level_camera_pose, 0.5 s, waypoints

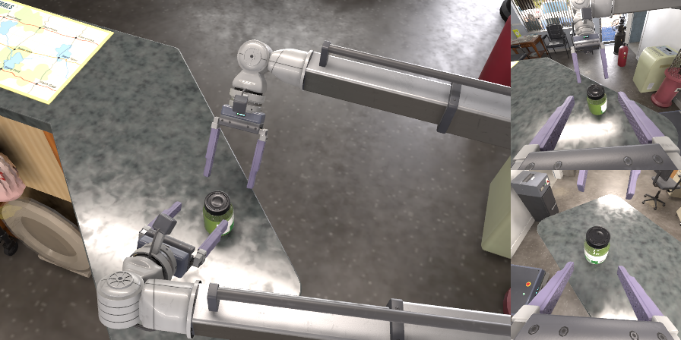R -37 853 605, -21 72 -67, -95 0 30, 80. L -85 791 471, 36 45 82, 91 0 -40, 80. Camera 2016, 1 81 59, 100 -2 0
R491713401479572433405500530080 L479698368536545582591500460080

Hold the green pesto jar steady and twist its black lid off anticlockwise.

R491727401479571432405500530080 L478711367536544582591500460080
